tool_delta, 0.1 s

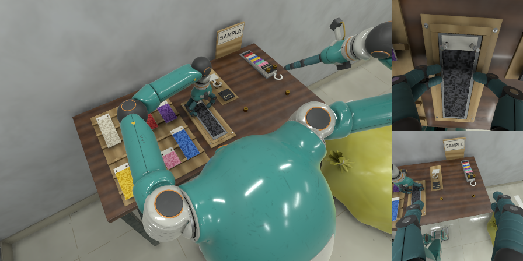R 341 480 584, -23 73 64, 93 -4 37, 126, tips 0 -75 146, 12 74 147, -12 74 147. L 3 789 643, -1 100 -3, 86 2 50, 54, tips 0 36 134, 12 -36 136, -12 -36 136. Base. Camera 811, -2 83 56, 100 3 0

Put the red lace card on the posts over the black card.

R500500500 L500500488500500500503t500501501i500499502m500499502
